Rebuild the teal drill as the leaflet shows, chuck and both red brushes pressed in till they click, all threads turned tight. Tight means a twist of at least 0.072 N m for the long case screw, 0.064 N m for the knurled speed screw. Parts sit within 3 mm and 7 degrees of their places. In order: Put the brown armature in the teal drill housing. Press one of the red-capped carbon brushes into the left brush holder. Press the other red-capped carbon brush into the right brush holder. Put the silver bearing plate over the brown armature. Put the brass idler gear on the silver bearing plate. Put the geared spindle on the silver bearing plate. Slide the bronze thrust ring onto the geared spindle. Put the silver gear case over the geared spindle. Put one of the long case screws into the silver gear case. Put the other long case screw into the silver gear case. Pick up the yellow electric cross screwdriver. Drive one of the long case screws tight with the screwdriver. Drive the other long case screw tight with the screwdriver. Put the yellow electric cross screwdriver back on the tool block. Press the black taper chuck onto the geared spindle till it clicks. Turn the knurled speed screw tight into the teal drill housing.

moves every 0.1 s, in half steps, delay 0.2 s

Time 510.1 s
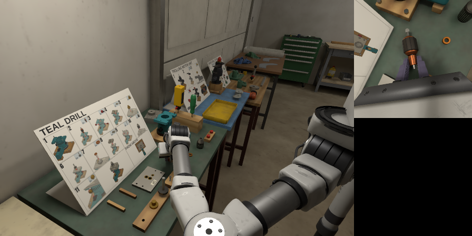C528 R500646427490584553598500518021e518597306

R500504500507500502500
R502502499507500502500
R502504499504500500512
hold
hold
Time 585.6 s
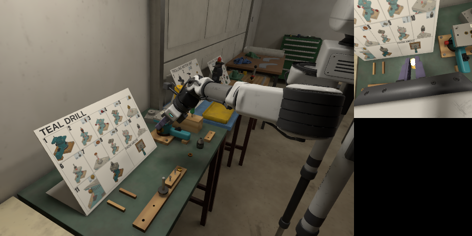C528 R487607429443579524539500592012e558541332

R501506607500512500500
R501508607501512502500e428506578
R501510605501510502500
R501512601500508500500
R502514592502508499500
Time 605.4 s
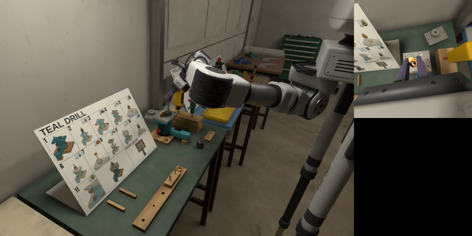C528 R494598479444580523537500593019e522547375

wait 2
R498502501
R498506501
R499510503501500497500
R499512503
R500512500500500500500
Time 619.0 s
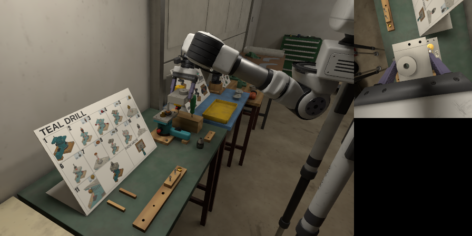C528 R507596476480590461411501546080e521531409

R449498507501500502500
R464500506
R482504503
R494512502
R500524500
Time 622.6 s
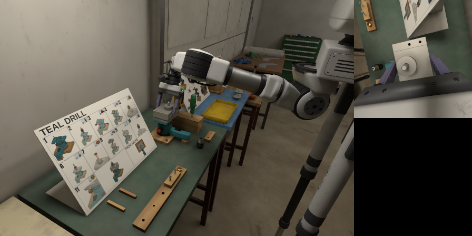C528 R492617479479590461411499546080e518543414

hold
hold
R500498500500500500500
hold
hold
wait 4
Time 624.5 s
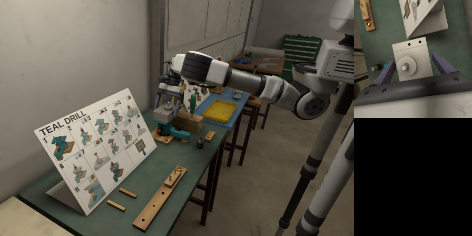C528 R492617479478590461411499546096e517545414

R502480499
R502464499499500498500
R501452497
R500446494
R502448482501504497491
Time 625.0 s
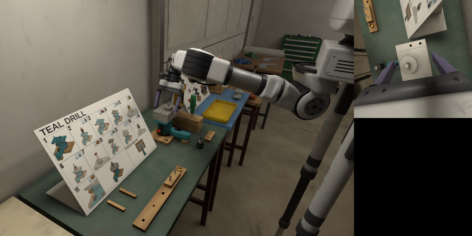C528 R492612479479590461411499546096e518543413

R505462457504512494500
R506480433508518493480
R509500413511522489500
R511516401510524487486
R511526397509526486500
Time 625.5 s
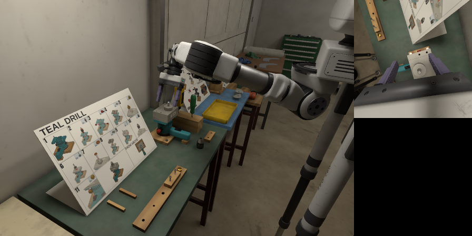C528 R493602468479592467416501555076e519536401

R511532397509526486489
R510534399512526487500
R511538401512526487489
R511538401510526487500e554538391
R512542401510526487490
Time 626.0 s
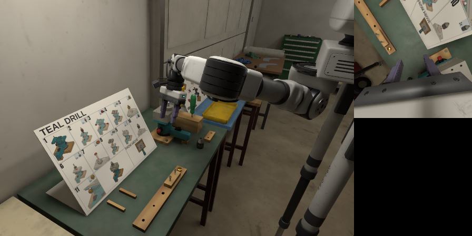C528 R495610440484597481432504574048e527539368

R511544403510526487500
R512546405509528486496
R512548405509528486500
R513550407510526487500
R510550412511522489500
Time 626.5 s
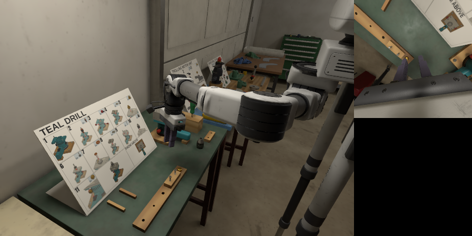C528 R498621414493599492454503589028e543549342

R510548421507516491500
R508538443504510494500
R504524466
R500512485
hold
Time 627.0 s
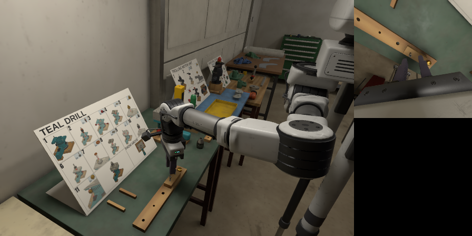C528 R500633395501600500468500595028e559558328

hold
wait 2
R500506500
R500512500
R499520498501502502500
R499526498
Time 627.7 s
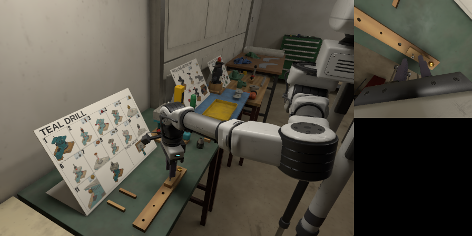C528 R500635393500600500468501595028e560558328

R502524499500500500500
R500516500
hold
R500502500
R500500500500500500472
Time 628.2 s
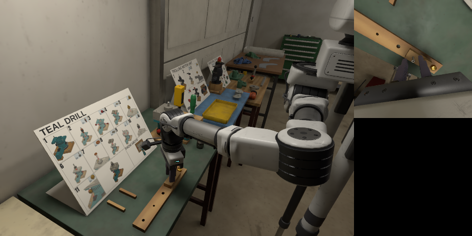C528 R500640393500600500469500595028e559561328

hold
hold
hold
hold
hold
hold
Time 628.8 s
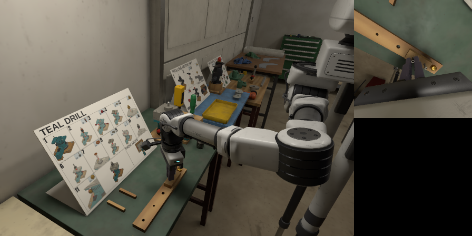C528 R500640393500600500469500595008e559561328

hold
R500490500
R500476500
R501456502
R500442504
R498432516500504500500
R494428535500506500500e482474514
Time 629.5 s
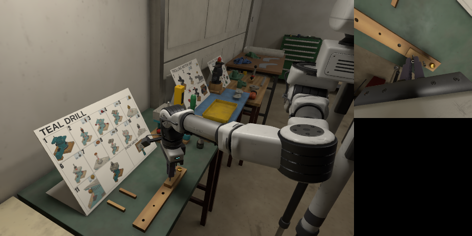C528 R500635393500600500468500595008e560559327

R490430556500510500500e463472527
R486436572500512500500e452468536
R485440581500514500500e443472546
R485444588500514500500
R484448590500514500500
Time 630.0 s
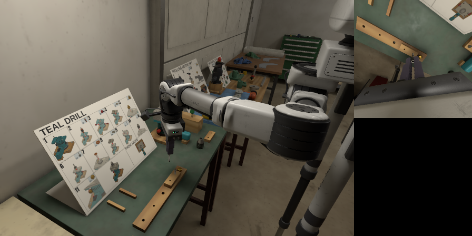C528 R498617404500600500475500597008e553550333

R483450593500514500500
R481454593500514500500
R482458595500514500500
R482462597502514499500
R482468597502514499500
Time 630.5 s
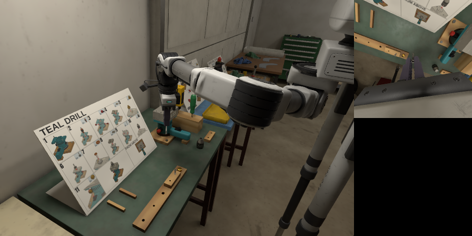C528 R494603429500600499488501599008e538543349

R481476600500514500500
R482486602501514502500
R482500597501514502500
R484512586501510502500
R488520563500506500500
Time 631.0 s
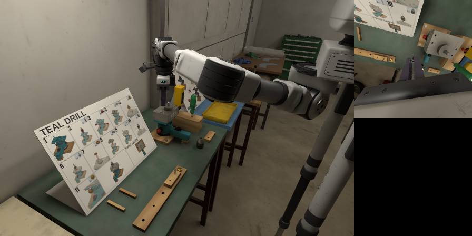C528 R490595455500600500501500600008e525540372

R492520540
R497512519
hold
hold
hold
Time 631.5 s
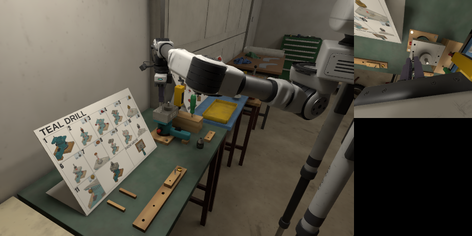C528 R487599470500600499506501600008e520542386

hold
R498502501
R498506501501502502500
R498508501
R499510498
R500512500
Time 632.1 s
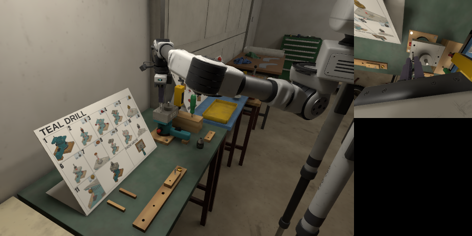C528 R487600470499600500507500600008e520542386

R500512500
R500512500
R500512500
R500512500
R500512500
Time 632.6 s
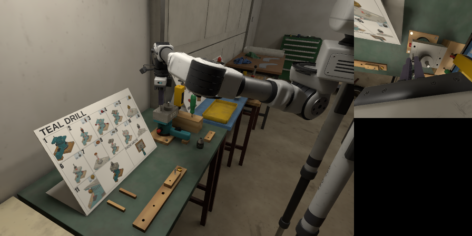C528 R487603470499600500507500600008e519544385

R500512500
R500512500
R500510500
R500510500
R500512500
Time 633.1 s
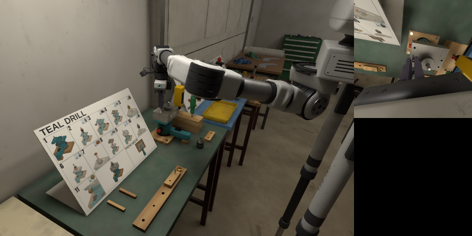C528 R487606470499600500507500600008e519545385

R500512500
R500512500
R500512500
R500512500
R500510500
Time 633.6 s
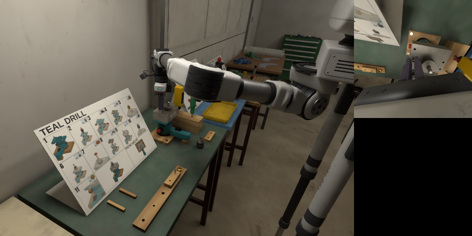C528 R487609470499600500507500600008e519547385

R500510500
R500512500
R500512500
R500510500
hold
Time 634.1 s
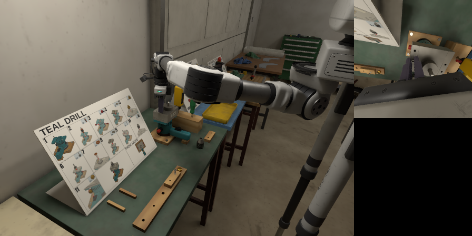C528 R487612470499600500507500600008e519548385

hold
R500502500498500501512
hold
hold
hold
hold
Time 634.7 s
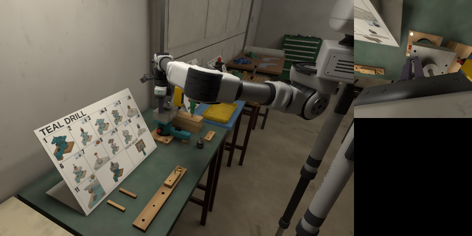C528 R487613470499600499507501600008e518548385

hold
R500498500
R500490500
R502482493
R506476476500498500500
R512476454502498499503e515490456
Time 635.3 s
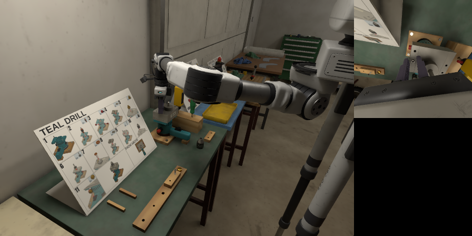C528 R487612470499600499507501600020e518548385

R520486430502496499500e523500428
R523502411500496500504e533500414
R525516404500496500500e540500411
R526526404499496498500e545506411
R528534403499496498500e548514414
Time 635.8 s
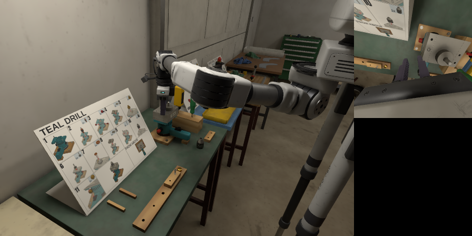C528 R491609456499600500504500600024e523546371

R526536404499496498503e550518420
R525540406500496500500
R525542406500496500500
R526546408499494498500
R525548411
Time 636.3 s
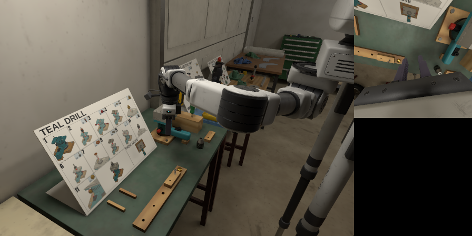C528 R497617430499600500501500600027e537550348

R523552416500496500500
R520550425
R515540445
R509528464497498499500
R504514483
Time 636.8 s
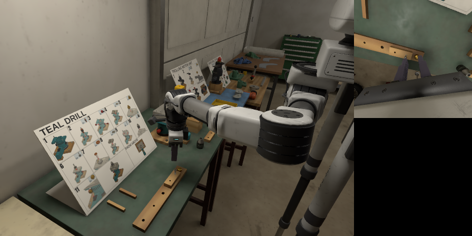C528 R503630407499600500497500600027e553555332

R502504495500500500500
hold
hold
hold
R500506500
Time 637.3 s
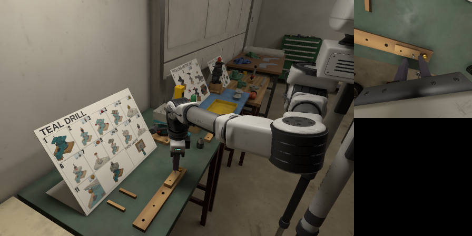C528 R504634402500600500497500600027e556557330

R500512500
R501520502
R501526502
R502524499
R502516499
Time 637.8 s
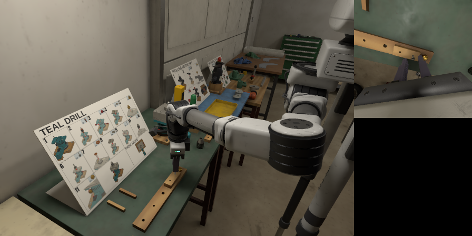C528 R504637402500600500497500600027e556558330

hold
hold
R500500500500500500473
hold
hold
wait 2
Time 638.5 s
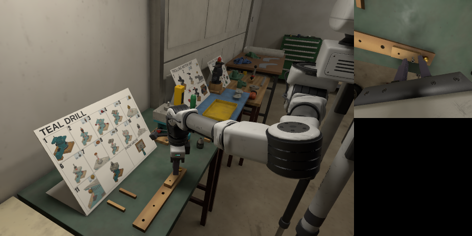C528 R505640402500600500497500600027e556560330

hold
hold
hold
R500490500
R500476500
R500458500
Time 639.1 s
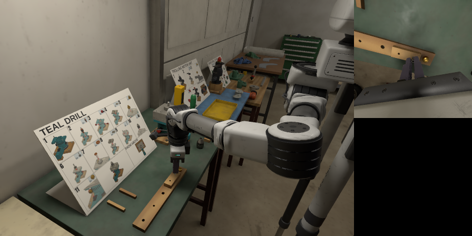C528 R505640402500600500497500600008e556560330

R499442503
R498430512
R499424524499504498500
R497422542499506498500
R494422556500506500500
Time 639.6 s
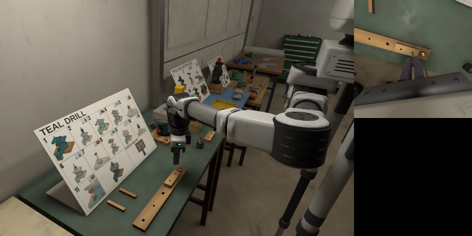C528 R505628403499600500497500600008e556553330

R492426568500508500500
R493432576500508500500e452472547
R493436580502508499500e450476552
R492440583502508499500e450474558
R491444587500508500500e448472565
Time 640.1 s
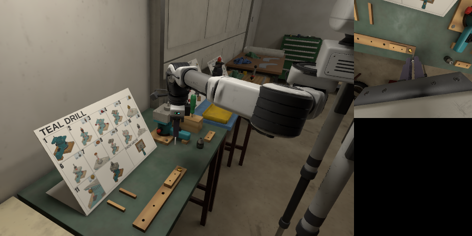C528 R504608419500600499503501600008e547543339

R490450590500508500500
R491456592500508500500
R492460594500508500500
R491466596500508500500
R489474599500508500500
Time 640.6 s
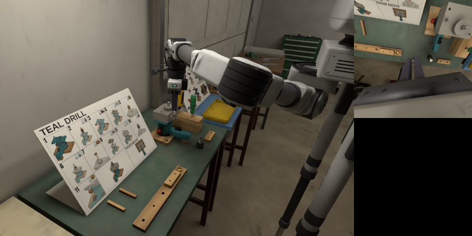C528 R501593442500600500510500599008e534536357

R490484601501508502500
R491492602503508501500
R492506600502508499500
R492524595500508500500
R493542585501506502500
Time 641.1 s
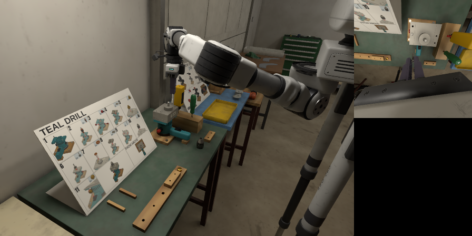C528 R499587469500600500518500598008e524533381

R491550570501504502500
R493546548
R496536527501502502500
R498518512
hold
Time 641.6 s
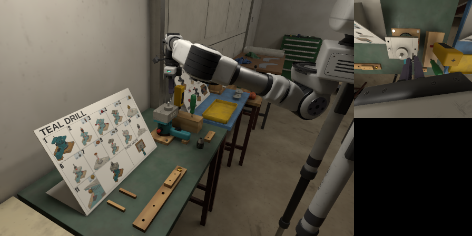C528 R498597489500600499522501597008e519538401

hold
hold
hold
R502504499
R502508499503500501500
R501510497
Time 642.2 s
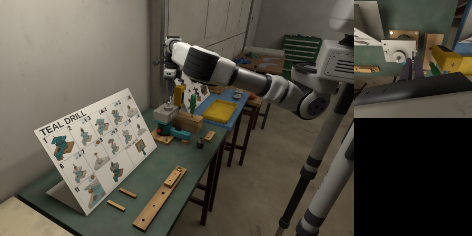C528 R498599491500600500523500597008e518539402

R501510497
R500512500
R501512502
R501512502
R500512500
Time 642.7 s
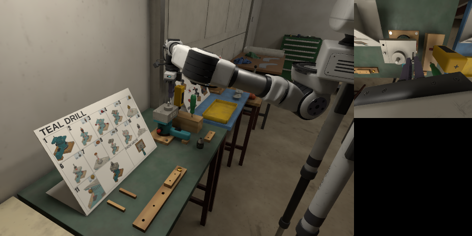C528 R498602490499600501523499597008e518541401

R500512500
R500510500
R500510500
R500512500
R500512500
